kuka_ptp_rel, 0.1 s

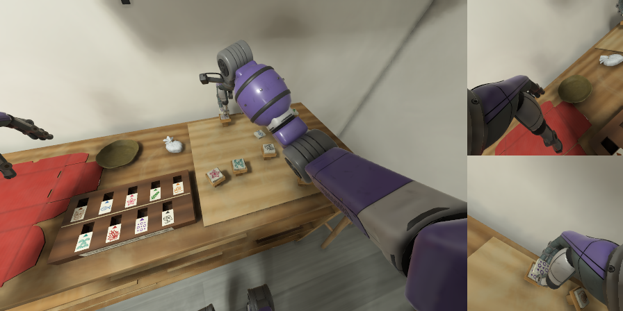R joints 87 13 -28 76 18 -87 26, 690 -133 891, 0 0 -100, 100 -5 0, 28, tips 15 24 124, 24 67 125, 7 67 125, -10 42 56. L joints 68 51 -3 101 57 -93 2, 549 374 953, 0 0 -100, -99 17 0, 96, tips 15 12 123, 21 -106 124, 4 -106 125, -13 -107 122. Torso joints 355. Base. Head -16 50. Camera 181 -22 1230, 62 -18 -77, -28 -96 0

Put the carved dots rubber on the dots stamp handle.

R: PTP_REL {A1 -0.33, A2 0.06, A3 -0.01, A4 -0.01, A5 -0.07, A6 0.34, A7 0.00}
R: GRIP(13.6)
